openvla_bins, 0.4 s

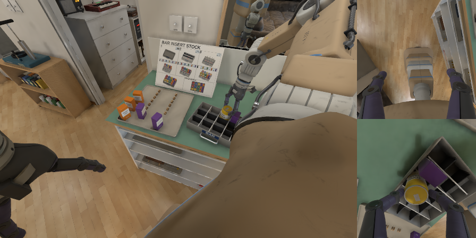R 258 -52 734, -15 68 72, 10 74 -67, 48, tips 0 -33 146, 0 31 146. L -219 148 268, 0 67 74, 64 -57 51, 126, tips 0 75 146, 0 -74 147. Base. Head -50 48. Camera 609, 0 -67 -75

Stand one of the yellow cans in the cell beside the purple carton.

128 130 130 128 128 128 67 128 128 128 128 128 128 128 128 128 128 128 128 255 128 128 128 128 128 128 128 128 128 128 128
